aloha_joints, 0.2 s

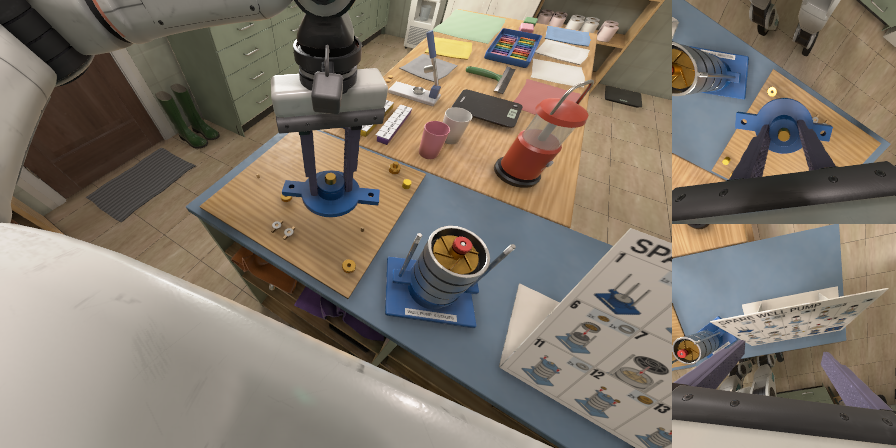R joints 147 70 -115 100 -65 115 -119, 361 -399 1201, 0 0 -100, -48 -88 0, 128. L joints 99 40 -85 110 100 -98 -77, 412 154 1049, 0 0 -100, -53 85 0, 45. Torso joints 399. Base. Head 23 54. Camera 138 28 1358, 54 23 -81, 39 -92 0
[1.727, 0.705, -1.482, 1.924, 1.747, -1.708, -1.344, 0.35, 2.567, 1.217, -2.002, 1.752, -1.143, 2.016, -2.084, 1.00, 0.399, 0.000, 0.000, 0.000, 0.398, 0.950]

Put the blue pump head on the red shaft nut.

[1.762, 0.551, -1.468, 1.864, 1.786, -1.718, -1.175, 0.28, 2.569, 1.217, -2.001, 1.750, -1.142, 2.018, -2.085, 1.00, 0.399, 0.000, 0.000, 0.000, 0.397, 0.948]
